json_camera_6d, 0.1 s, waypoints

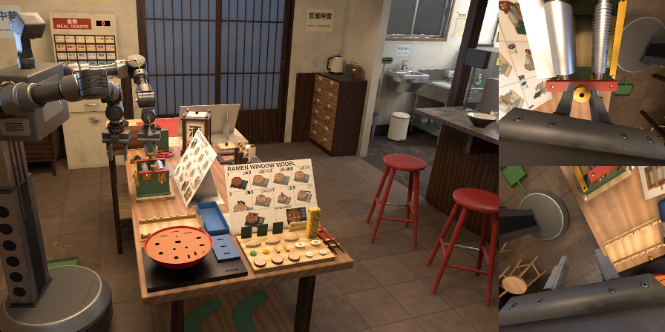R -571 -36 1764, -5 92 39, 100 3 7, 49. L -513 -62 2099, -4 92 38, -100 -1 -8, 29. Base. Camera 941, 4 -92 -38
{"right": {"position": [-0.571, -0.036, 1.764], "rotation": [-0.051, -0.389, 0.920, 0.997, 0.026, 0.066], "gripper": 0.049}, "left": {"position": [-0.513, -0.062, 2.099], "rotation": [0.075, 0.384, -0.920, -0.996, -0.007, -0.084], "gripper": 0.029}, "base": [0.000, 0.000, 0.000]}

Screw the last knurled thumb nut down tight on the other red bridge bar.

{"right": {"position": [-0.571, -0.037, 1.763], "rotation": [-0.049, -0.379, 0.924, 0.998, 0.021, 0.061], "gripper": 0.049}, "left": {"position": [-0.513, -0.062, 2.099], "rotation": [-0.624, 0.275, -0.732, -0.781, -0.265, 0.566], "gripper": 0.000}, "base": [0.000, 0.000, 0.000]}
